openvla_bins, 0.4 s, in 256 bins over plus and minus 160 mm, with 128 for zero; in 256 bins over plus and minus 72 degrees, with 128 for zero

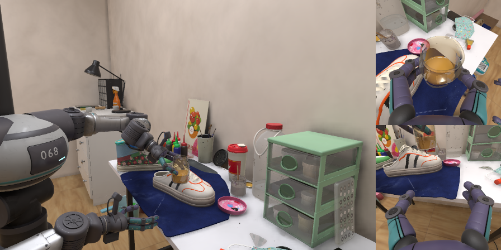R -106 217 583, 70 4 71, 70 14 -70, 70, tips 0 -41 96, 8 40 97, -8 40 97. L -25 125 688, 79 59 -18, -35 18 -92, 44, tips 0 29 96, 8 -26 97, -8 -26 97. Camera 388, 0 -98 -18

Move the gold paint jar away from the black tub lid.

130 136 142 132 127 124 213 128 128 128 128 128 128 128 128 128 114 185 111 128 134 129 89 128 128 128 128 128 128 128 128 128
